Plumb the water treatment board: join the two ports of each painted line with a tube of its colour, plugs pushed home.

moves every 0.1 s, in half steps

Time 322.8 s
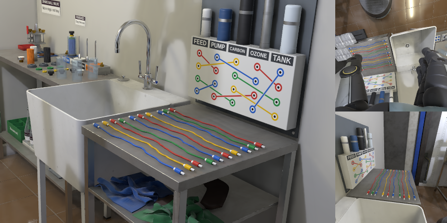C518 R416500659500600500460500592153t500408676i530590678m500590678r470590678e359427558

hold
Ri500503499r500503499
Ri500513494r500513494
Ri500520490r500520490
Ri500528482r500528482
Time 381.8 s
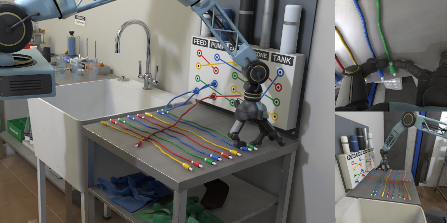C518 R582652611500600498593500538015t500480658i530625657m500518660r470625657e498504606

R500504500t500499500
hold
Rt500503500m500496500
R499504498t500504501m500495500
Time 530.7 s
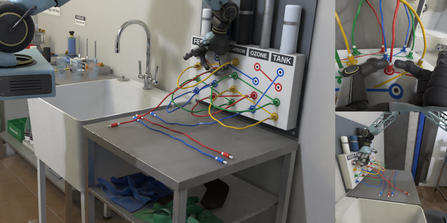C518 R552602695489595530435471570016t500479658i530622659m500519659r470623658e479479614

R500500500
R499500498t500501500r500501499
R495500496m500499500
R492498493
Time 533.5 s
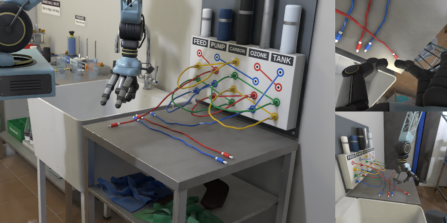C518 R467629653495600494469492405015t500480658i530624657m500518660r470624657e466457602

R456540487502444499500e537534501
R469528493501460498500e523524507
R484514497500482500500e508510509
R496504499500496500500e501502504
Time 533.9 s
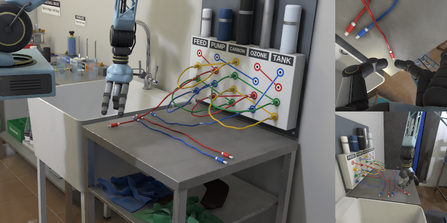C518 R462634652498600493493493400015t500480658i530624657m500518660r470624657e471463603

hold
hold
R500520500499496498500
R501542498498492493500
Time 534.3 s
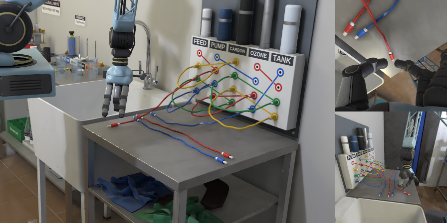C518 R462637652499600493495493400015t500480658i530624657m500518660r470624657e471464605

R500554500498492491500
R498554499498492491500
R501548498
R501538498501498496500
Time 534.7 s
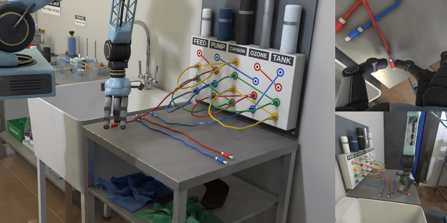C518 R462648652504600492499492400015t500480658i530624657m500518660r470624657e469470618

R501530498
R498524499
R500514500
hold
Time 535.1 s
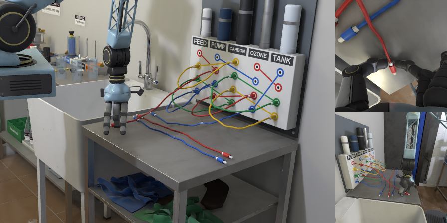C518 R462652651505600493499493400015t500480657i530624657m500518660r470624657e468473624

hold
Rt500499501
R501496502
R501490502
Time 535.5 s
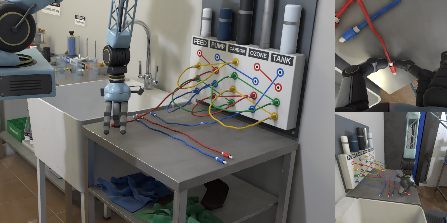C518 R462652652505600493500493400015t500480658i530624657m500518660r470624657e468473624

hold
hold
hold
Rt500502500m500498500
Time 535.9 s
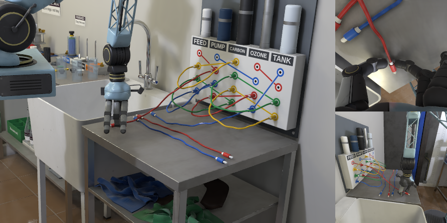C518 R462651652505600493500493400015t500480658i530624657m500518660r470624657e468472623

Rt500505500m500495500
hold
Rt500505500m500495500
Rt500503498i500499501m500494497r500499501
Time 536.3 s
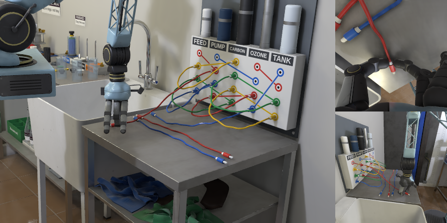C518 R462651652505600493500493400008t500484659i530624657m500515661r470624657e468472623

Rt500511493i500497503m500481488r500494505
Rt500518487i500495505m500471479r500493506
Rt500516490i500492506m500475483r500492506
R500498500t500512493i500492506m500481489r500492506
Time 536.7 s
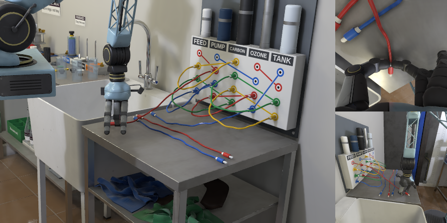C518 R462651652505600493500493400001t500486657i530618662m500510658r470617663e468472623

R500492500t500509495i500492506m500486493r500492506
R500486500t500509495i500492505r500492505
R500476500i500492505r500492505
R501468498t500510495i500492505r500492505
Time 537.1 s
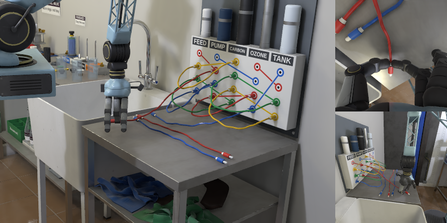C518 R462647652505600492499493400001t500486657i530609668m500510659r470607670e468470620

R501458498i500492505r500492505
R498456499i500492504r500492505
R500470500i500492504r500492504
Ri500493504m500485492r500495502
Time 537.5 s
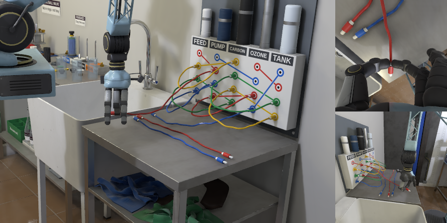C518 R462640652505600493500493400001t500486658i530599673m500510659r470598675e466464614

Rt500511494m500483491
Ri500496502r500498501
Rm500483490
R507484506499510502500t500512493
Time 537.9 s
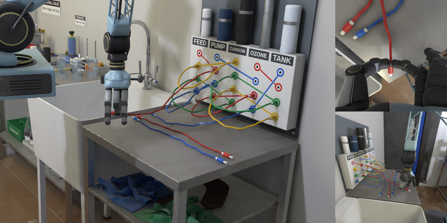C518 R462639652505600492499492400001t500486658i530594676m500510659r470595676e467464613

R518462516498526506500
R529440523498542508500i500501500
R537424530500552508500t500509495i500504498m500486493r500503498
R540418535502562509500t500507496i500508496m500490495r500507496
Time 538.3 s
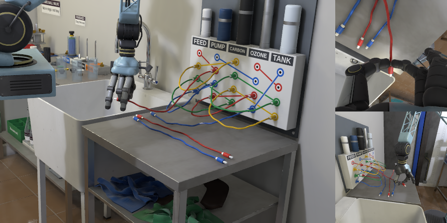C518 R469625658497600491466491406001t500486658i530596675m500510660r470596676e469461602

R541418537502572509500t500505497i500511494m500493497r500511494
R543422538502576507500t500504498i500513493m500495498r500513493
R541428537503574505500i500512493r500513493
R540430535501574502500i500510494m500494497r500510494
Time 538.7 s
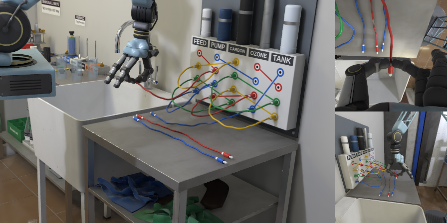C518 R477609666489599497421490439002t500486659i530611667m500511660r470612667e467455593

R540432533501574502500t500505497r500506496
R540434535502574501500m500493496e464472495
R540436535502574501500t500506497m500492496e460472501
R539438537502574501500t500506496m500491495e461474505
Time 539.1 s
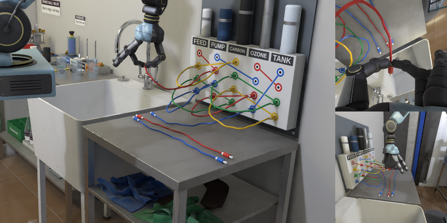C518 R486594674489599505401490492002t500486659i530615665m500511660r470615665e459449592

R542438535502574499500
R545438538502574499500t500505497i500499501m500492496r500499500
R546438541502574499500t500504498i500500499m500494497
R557442548502572501500i500501499r500501499
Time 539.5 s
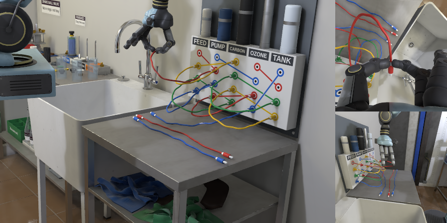C518 R496580683494599511412490547002t500486659i530614665m500511660r470614665e451444595

R568446558502572501500
R582462568499556502500t500505497i500501500m500492496
R590484577499534504500
R592512577501518504500t500506496i500498501m500491495r500499501
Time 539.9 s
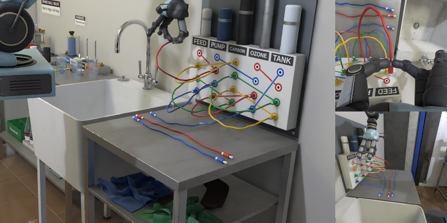C518 R514574698496599513435488575002t500486659i530616664m500511660r470616664e455450604

R588536570t500507496i500500499m500490495r500498501
R571550557502500501500t500506496i500501499m500491495
R552558543t500504498i500501500m500495497
R535556529502498499500i500501500r500502499
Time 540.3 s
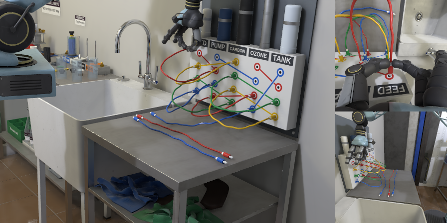C518 R528584709494599513437486576002t500486659i530617663m500511660r470614665e468467616

R523546519
R516530511i500503497m500494497r500502499
Rt500505497m500493496
Ri500502498m500492496r500498501
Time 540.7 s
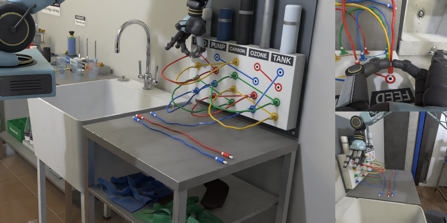C518 R531590712495599514436486576002t500486659i530616665m500511660r470616664e472473619

R499498498t500506497i500502499m500491496r500496503
Rt500504498i500502499m500493497r500495503
R502500501i500503498m500494497r500498502
R507494504r500501500
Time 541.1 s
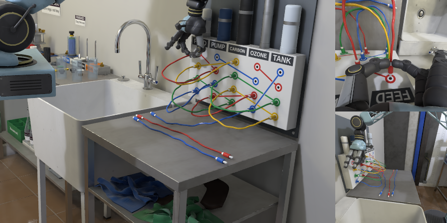C518 R532589712495599514436486576002t500486659i530617664m500511660r470613666e471473619

R510490507
R510498509
R510504509i500501499r500504497
R508508507
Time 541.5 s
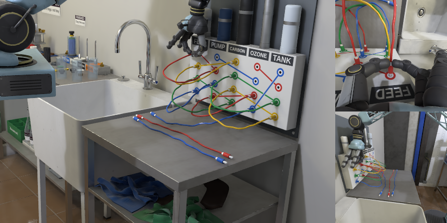C518 R534589714495599514436486576002t500486659i530618663m500511660r470616665e472475620

R507506506
R505498506i500499501
R506492508t500505497i500497502m500493496
Ri500498502m500492496
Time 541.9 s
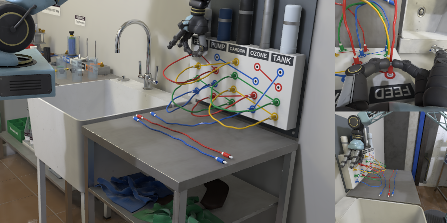C518 R534589715495599514436486576002t500486659i530616664m500511660r470618663e473476621

Rt500506496i500499500
Ri500499501m500491495
Rt500507496i500499500m500490495
Ri500498501m500489494
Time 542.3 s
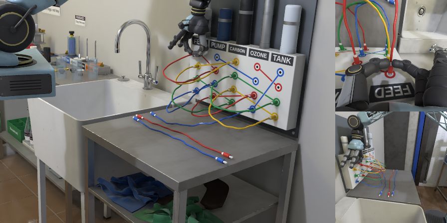C518 R535589715495599514436486576002t500486659i530615665m500511660r470618663e473476621

R501494502503498497500t500508495i500499500
R501488502506498495500i500498501m500488493
R503486505506496493500t500509495m500487493r500499500
R505490506506494493500
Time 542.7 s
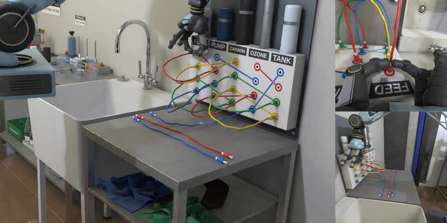C518 R535588715498599517434486574002t500485660i530613666m500510660r470617664e472474620

R508494509507490492500t500510493i500498501m500486492r500499500
R511494512510488488500t500511493i500498502m500485492r500495504
R514492515509492490500
R518490518t500512492i500498501m500484491r500494504
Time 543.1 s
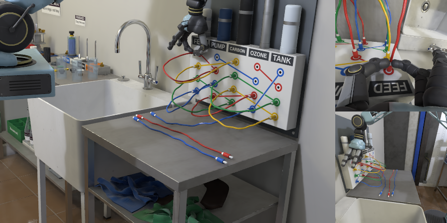C518 R535588715502598521429487569002t500485660i530611667m500510660r470613667e472472617

R520492518t500513491i500498501m500483490r500497502
R518494518
R516496515t500514490i500499501m500482489r500498501
R513494512t500515490i500498501m500481488r500497502
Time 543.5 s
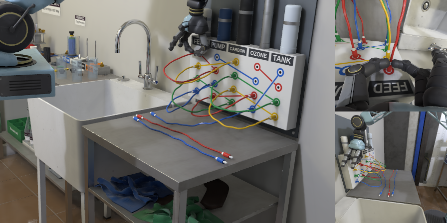C518 R536588716502598521429486569002t500485660i530609668m500510660r470610669e472473618

R508496509500500500500
R503496503499500502500t500516489i500498501m500479487r500498501
R500498500496504505500
R499498498494506507500i500498501m500478486r500498501
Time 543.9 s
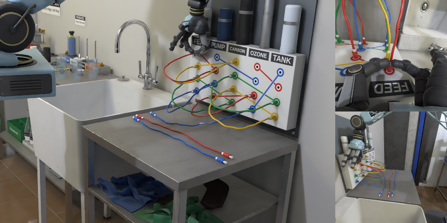C518 R536588716500598519432486572002t500486660i530607670m500510660r470607670e472473618

R498498499494506505500
Rt500517488i500498502m500477485r500498501
R499498498i500498502m500476484r500497502
Ri500497502r500496502
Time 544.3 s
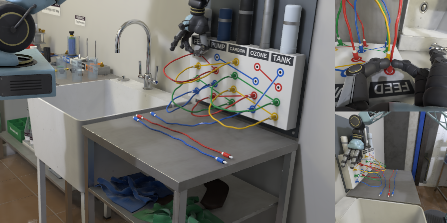C518 R536588716499598518433486573001t500486660i530605671m500510660r470605671e472474619

Rt500518487m500475483
Rt500514490i500502499m500480487r500503498
Rt500504495i500513492m500494495r500513492
Rt500496498i500518488m500505499r500516489
Rt500494499i500515489m500508500r500515489
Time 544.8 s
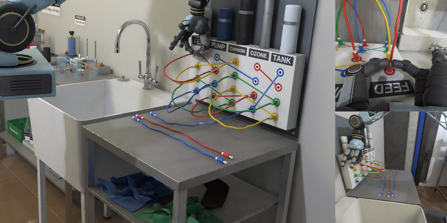C518 R536588716499598518433486573003t500485659i530614666m500511659r470613666e472474619

Rt500494499i500510492m500509501r500512491
Ri500505495m500506501r500507495
Rt500498499i500504496m500502500r500504497
hold
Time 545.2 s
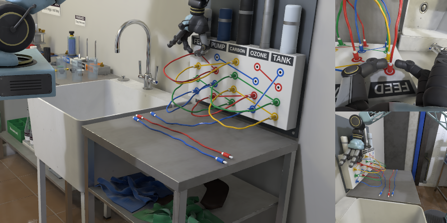C518 R536588716499598518433486573017t500479658i530621660m500519660r470625657e472474619

R497500497t500501500i500505496m500499500
R493500496
R488496490i500504496
R484488485i500501499
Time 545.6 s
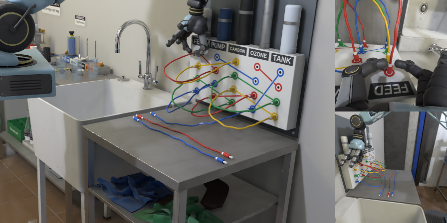C518 R534588715499598518433486573015t500480658i530625657m500518660r470625657e471472618

R473464477
R463438470
R443428454498498501500
R425434436494498500500
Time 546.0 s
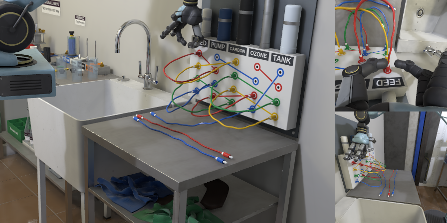C518 R526577708499598518433487573015t500480658i530625657m500518660r470625657e464461611

R417456421492502500500
R414480412490506499500
R428506399491512502500
R450524387491520502500
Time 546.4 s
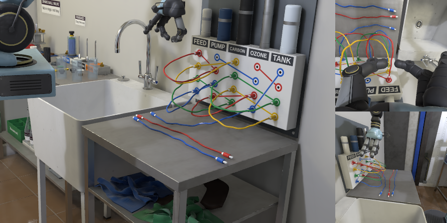C518 R508572689501599512436491576015t500480658i530625657m500518660r470625657e449445600

R474538377493530502500
R487546377497534503500e469474466
R499550379497536503500
R506552381497538503500
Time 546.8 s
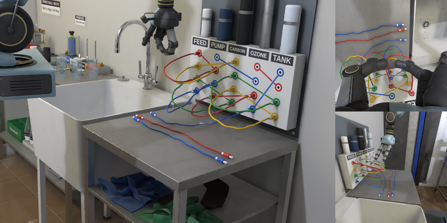C518 R504581662503600510457493590015t500480658i530625657m500518660r470625657e442438591

R514554383498540501500
R522556385498542501500
R527556387499542502500
R533558389499542502500
